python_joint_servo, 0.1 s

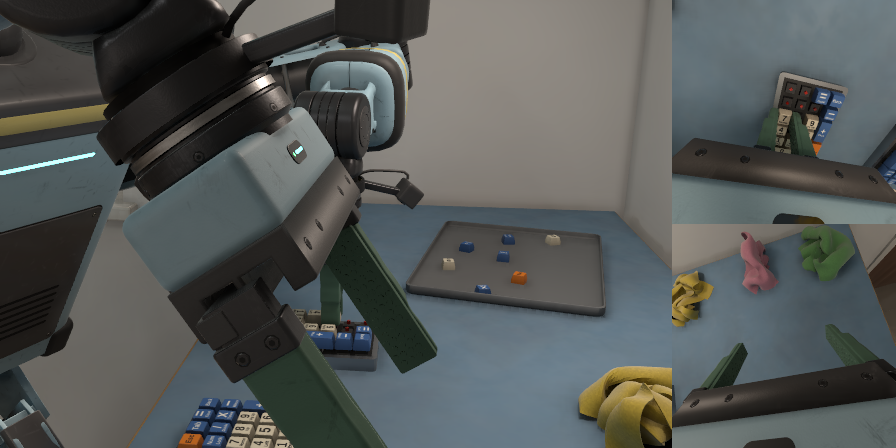R joints -23 146 61 79 -71 55 18, 690 -207 210, 52 22 -83, 39 -92 1, 110. L joints 140 51 -107 129 -83 81 101, 402 207 35, 0 0 -100, 43 -90 0, 17. Torso joints 340. Base. Camera 805 -443 363, -50 82 -28, 85 52 1
right.servo_j([-0.407, 2.544, 1.058, 1.387, -1.237, 0.962, 0.308])
right.gripper.move(0.110)
left.servo_j([2.448, 0.896, -1.868, 2.254, -1.443, 1.414, 1.763])
left.gripper.move(0.017)
torso.move(0.340)
base.move(0.000, 0.000, 0.000)

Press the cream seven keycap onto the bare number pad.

left.servo_j([2.449, 0.891, -1.868, 2.251, -1.440, 1.420, 1.765])
left.gripper.move(0.012)
